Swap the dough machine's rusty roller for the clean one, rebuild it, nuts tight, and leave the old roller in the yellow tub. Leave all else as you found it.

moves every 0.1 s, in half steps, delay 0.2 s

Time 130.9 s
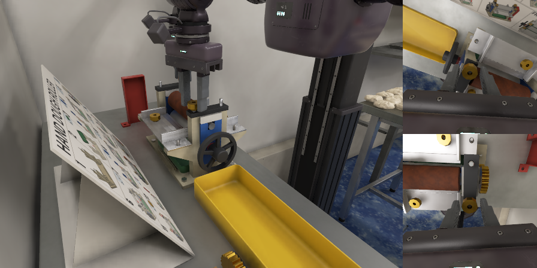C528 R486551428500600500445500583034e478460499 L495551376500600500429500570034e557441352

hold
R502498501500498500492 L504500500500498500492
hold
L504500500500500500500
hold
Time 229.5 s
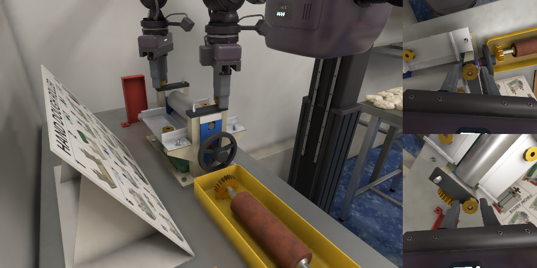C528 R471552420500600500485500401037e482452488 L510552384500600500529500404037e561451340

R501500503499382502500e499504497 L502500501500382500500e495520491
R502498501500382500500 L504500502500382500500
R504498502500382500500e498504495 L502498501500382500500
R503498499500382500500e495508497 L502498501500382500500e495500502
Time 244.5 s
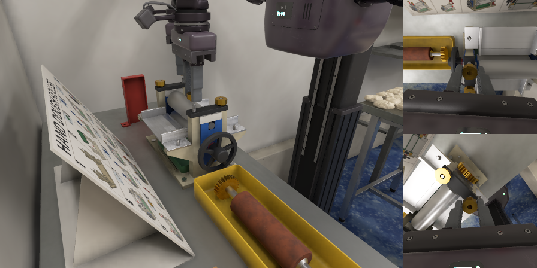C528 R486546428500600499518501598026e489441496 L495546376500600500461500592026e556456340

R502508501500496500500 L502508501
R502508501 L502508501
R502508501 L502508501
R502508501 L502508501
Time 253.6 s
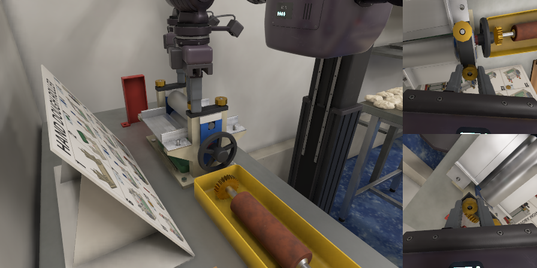C528 R486552428500600500468500405026e479458498 L495552376500600500515500401026e557447347

R503498499500618500500 L500500500500618500500e494504504
R503498499500618500500e501498498 L500500500500618500500e494502504
R503498499500618500500e504494497 L499500502500618500500e493506501
R503498499500612500511 L501500503500612500511
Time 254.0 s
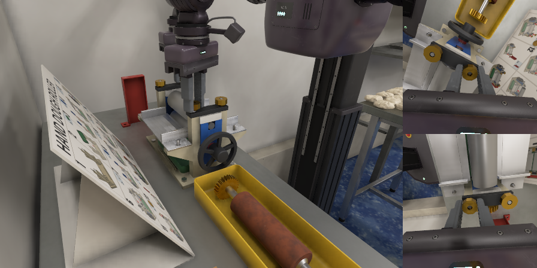C528 R486552428500600500406500466026e478459498 L495552376500600500432500427026e556447348

R503498499498578499500 L501500503500578500500e495502502
R503498499498540499500 L501498503500540500500e493514492
R503498499500516500500 L501498503500516500500
hold
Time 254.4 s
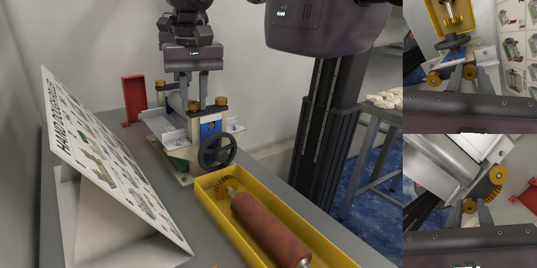C528 R486552428500600500406500533026e478460498 L495552376500600500401500487029e556446348

hold
hold
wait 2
R502498501500450500500e504490495 L503500499500450500500
R502498501500400500500 L503500499500400500500
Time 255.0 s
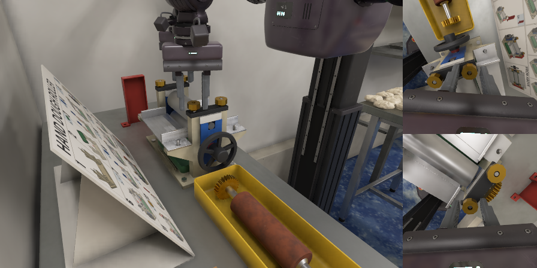C528 R486552428500600500407500537037e478460498 L495552376500600500400500491037e556447347

R503498499500384500500 L503500499500384500500
R504500502500384500500e508482493 L503498499499382502500
R502498501499382502500 L502498501499382502500
R504498502499382502500 L504498502500382500500
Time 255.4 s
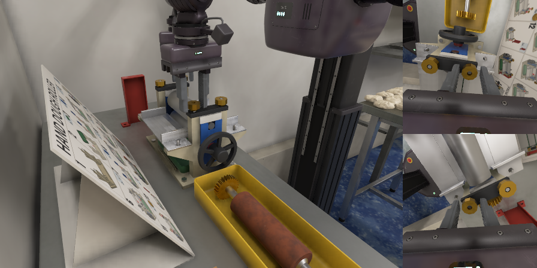C528 R486552428501600500402501479037e479458498 L495552376501600500422500437037e556452344

R504498500500382500500e509480491 L504500502500382500500e494526489
R502500501500382500500 L502500501499382502500
R502498501500382500500 L503500499499382502500e496506500
R503498499500380500500 L504500500500382500500
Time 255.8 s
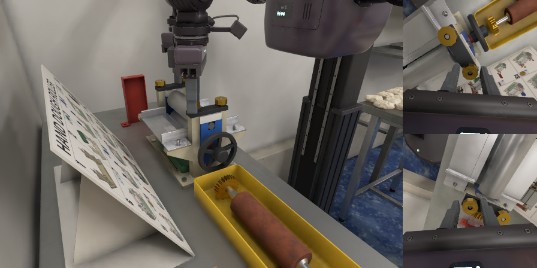C528 R486552428500600500456500410037e481453497 L495552376500600500501500400037e555458340

R502498501499380502500e513478491 L504498502500382500500e496500505
R504500502497382501500 L502498501500382500500e496500505
R504498502500382500500e504494495 L502496501499382502500e496496505
R502498501500382500500 L502500501500382500500e496502503
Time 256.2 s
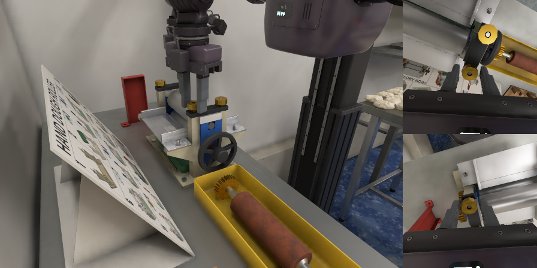C528 R486552428500600500543500410037e484449495 L495552376500600500579500439037e555459339

R501500498500382500500e497502496 L502500501500382500500e496500505
R501498498500382500500e494508499 L503500499500382500500e496502500
R502498501500384500500 L503498499500382500500e495504502
R502498501499382502500e498502499 L504498502500382500500e497504501
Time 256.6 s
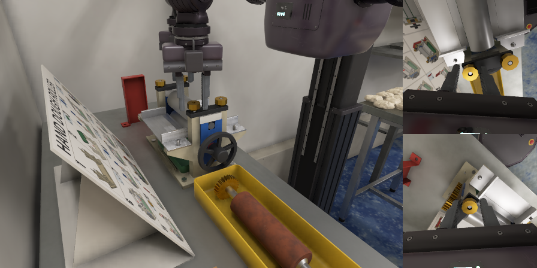C528 R486552428500600500598500478037e485447495 L494552376500600500597500524037e555459340

R504498502498382499500 L504498502499382502500e496502503
R504500502500382500500e500498496 L502498501499382502500e496500503
R502498501499382502500e496506494 L502498501500382500500
R502500501500388500484 L502500501500388500484
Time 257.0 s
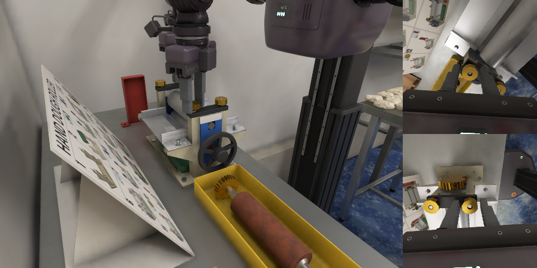C528 R486552428501600500578500562037e485447495 L495552376500600499542500591037e555459340

R503500499500420500500 L502500501500416500500
R503498499500454500500 L503498499500448500500e499508497
R504498502500480500500 L504498500500474500500
hold
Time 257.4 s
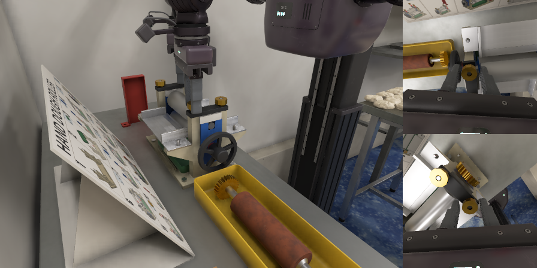C528 R486552428500600500512500599037e485447495 L494552376500600499465501594035e554462338

hold
L504498502500502500492
R502498501500500500492
hold
hold
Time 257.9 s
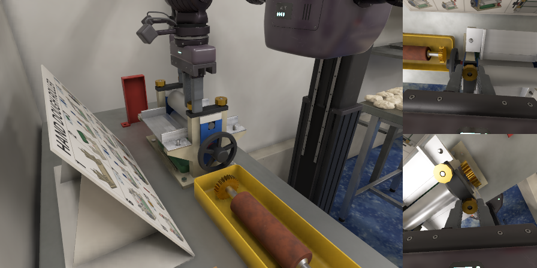C528 R486552428500600500503500600026e485446495 L494552376501600499455501589026e555462338

R502498501500550500500 L504498502500550500500
R502498501500600500500 L504498502500600500500e500482509
R502498501500616500500 L504498502500616500500
R502498501500618500500e488518501 L504498502500618500500e499474515
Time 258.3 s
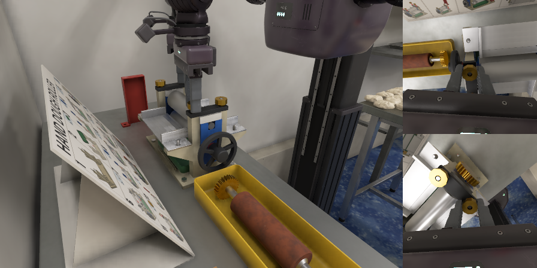C528 R486552428500600500529500596026e485447495 L494552376500600499480501598026e555462338

R502498501500620500500 L504498500500620500500
R502498501500618500500 L504498500500618500500
R502498501500618500500 L504498500501618498500e498474519
R502498501500618500500 L503498499501618498500
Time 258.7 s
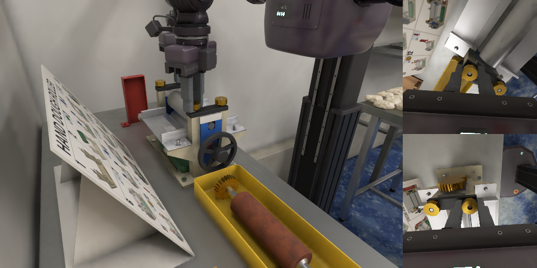C528 R486552428500600500593500537026e482452497 L494552376500600500564501577026e555456341

R502498501500618500500e492516498 L503498499500618500500
R502498501501618498500 L503498499500618500500
R502498501501618498500 L501498498498618499500
R502498501500618500500e493516501 L501498498498618499500
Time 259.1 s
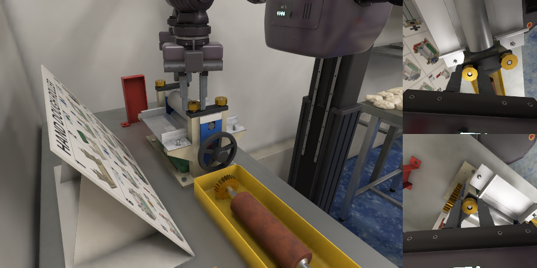C528 R486552428500600500587500451026e480456497 L495552376500600500600500498026e556451344

R503498499500620500500e499504497 L501498498500618500500e498494510
R503498499501618498500e502494496 L501498498500618500500e496502503
R503498499500618500500 L501498498500618500500e495504502
R503498499500618500500e498506499 L500498500500618500500e495504502
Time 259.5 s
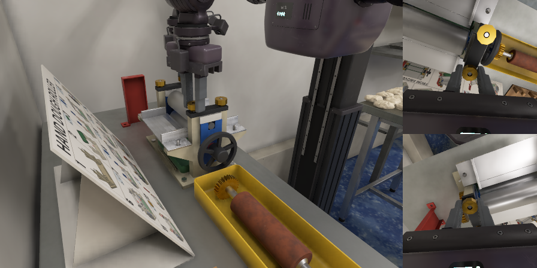C528 R486552428500600500516500401026e479459498 L495552376500600500561500421026e556447347

R503498499500618500500e501496498 L500498500500618500500e495504502
R503498499500618500500e501498498 L500498500500620500500e493504501
R503498499500618500500 L499498502500618500500
R503498499500618500500e501500498 L499498502500618500500e494502504
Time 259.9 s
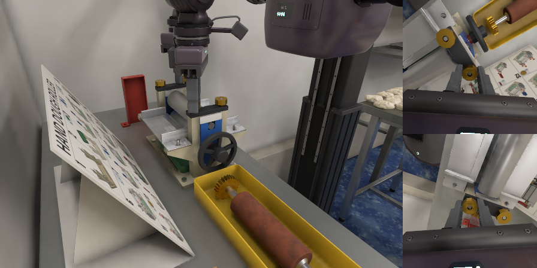C528 R486552428500600500433500426026e479458498 L495552376500600500476500403026e556447347

R503498499498618499500e504494497 L499498502500618500500e495508497
R503498499500612500511 L499498502500612500511e494506499
R503498499500578500500 L501498503500578500500
R503498499498540499500 L501498503502540501500
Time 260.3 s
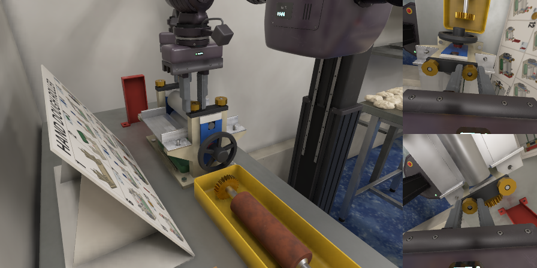C528 R486552428500600500400500506026e479458498 L495552376500600499409500458026e556447348

R503498499498516499500 L501498503502516501500
hold
hold
hold
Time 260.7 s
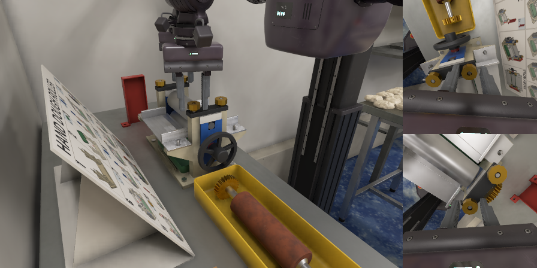C528 R486552428500600499406501534037e478460498 L494552376500600500401500485037e556446348

hold
R504498502500450500500 L502500501500450500500
R502498501500400500500e506484492 L502500501500400500500
R502500501499384502500 L502498501500384500500
R503498499499382502500e508482493 L504498500500382500500
R504498500500382500500 L504500500500382500500
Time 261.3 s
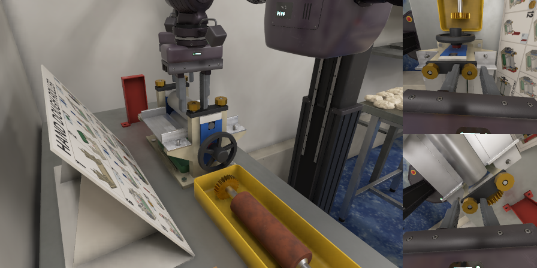C528 R486552428501600500400501497037e479458498 L494552376500600500413500450037e556449346

R502498501500382500500e509480491 L503498499500382500500e494526489
R502498501499382502500 L502498501499382502500
R504498502499382502500 L502498501499382502500
R504498502500382500500e510480489 L504500502500382500500
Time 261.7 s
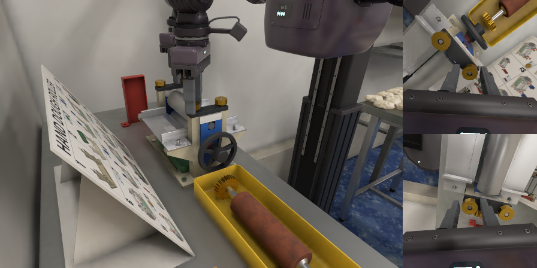C528 R486552428501600500439500421037e481454497 L495552376501600500485500401037e555455342

R503498499500382500500 L502500501500382500500e495506502
R500498500499382502500 L503500499500382500500
R504500502500382500500e511482490 L504498502500382500500e496498505
R504498502500382500500e503494495 L502498501500382500500e496496505
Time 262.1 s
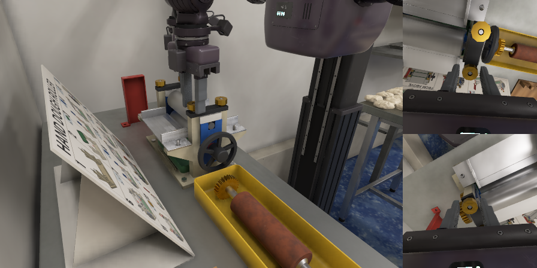C528 R486552428501600500524500403037e483450496 L494552376500600500568500427037e555459339

R502498501499382502500 L502498501499382502500e495496506
R500500500498382499500e502496496 L502500501500382500500e495504502
R502498501500382500500e496506498 L502498501500382500500e495502502
R502498501500382500500 L503498499500382500500e494504504
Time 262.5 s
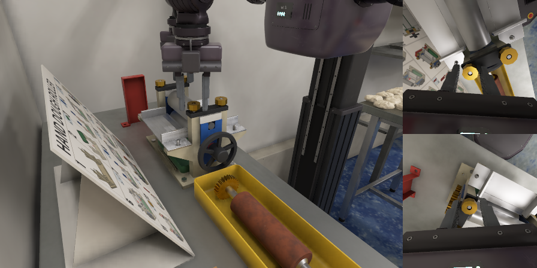C528 R486552428500600500591500459037e485447495 L495552376500600500600500507037e555459339

R503500499500382500500e499502497 L504498502500382500500e496500503
R503498499499382502500e496506498 L504500502500382500500e496502503
R504498502500382500500 L504498500500382500500e496506500
R502498501500382500500e497502496 L502498501500382500500e497502501
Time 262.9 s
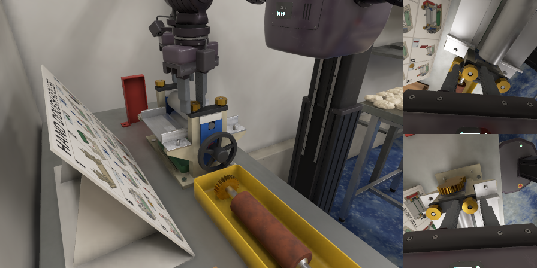C528 R486552428500600500589500546037e485447495 L494552376500600500556500583037e555459340

R502500501500386500484 L502500501499388502484
R502500501500414500500 L502500501499416502500
R502498501500444500500 L502498501500450500500e496508498
R502498501500472500500 L503498499500476500500
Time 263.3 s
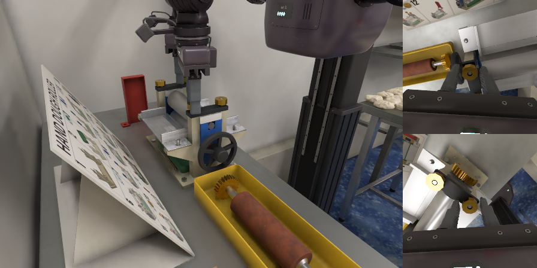C528 R486552428500600500521500598037e485447495 L495552376500600499472501596037e555460339

hold
hold
R503498499500502500492
L502498501500500500492
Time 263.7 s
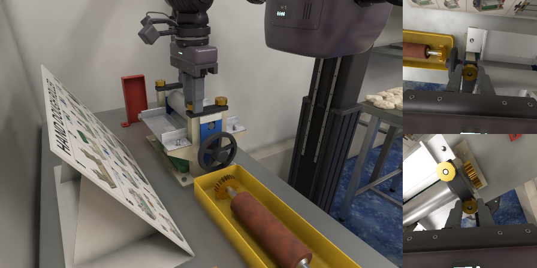C528 R486552428500600500495500600026e485446495 L495552376500600499450501587026e555461339

hold
hold
R503498499500550500500 L502498501500550500500
R503498499500600500500 L502498501500600500500e499480513
R503498499500616500500 L502498501500618500500
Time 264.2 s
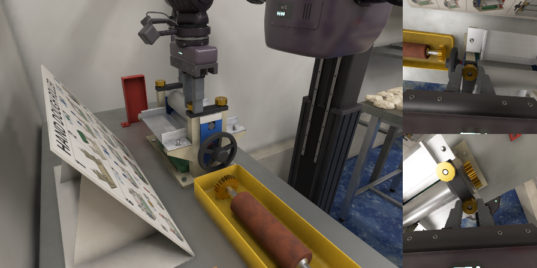C528 R486552428500600500496500600026e485446494 L495552376500600499450501587026e555461339

R503498499500618500500 L502498501500618500500e499476517
R503498499500620500500 L502498501501618498500
R503498499500620500500e490518502 L502498501501618498500e498474519
R503498499500618500500 L502498501500618500500
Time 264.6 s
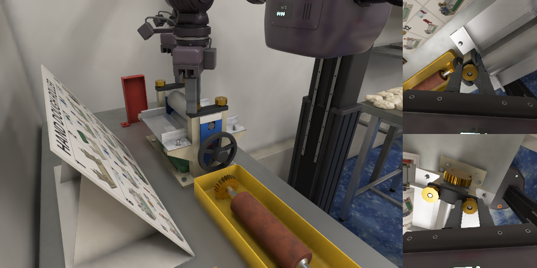C528 R486552428500600500569500572026e483451496 L495552376500600499529501596026e555456341

R503498499500618500500 L502498501500618500500e499474522
R503498499500618500500 L503498499500618500500
R503498499500618500500e491518500 L503498499500620500500
R503498499500618500500 L503498499500620500500e496490514
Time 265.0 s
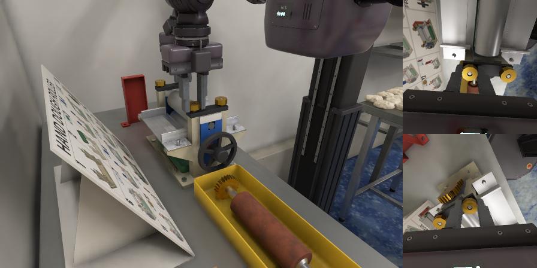C528 R486552428500600500600500490026e480455497 L495552376500600500593500537026e556451345

R503498499500618500500 L503498499500618500500e494502504
R503498499500618500500e496508500 L500498500500618500500
R503498499500618500500e501496498 L500498500500618500500e494502504
R503498499500618500500 L500498500500618500500
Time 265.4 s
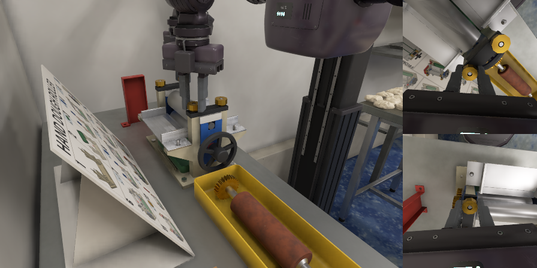C528 R486552428500600500554500416026e479459498 L495552376500600500586500450026e556448347

R503498499500618500500e496510500 L500498500500618500500e494504504
R503498499498620499500e502494496 L500498500500618500500e495510497
R503498499498620499500 L500498500500618500500e495504502
R503498499500618500500e496508500 L500498500500618500500e494502504
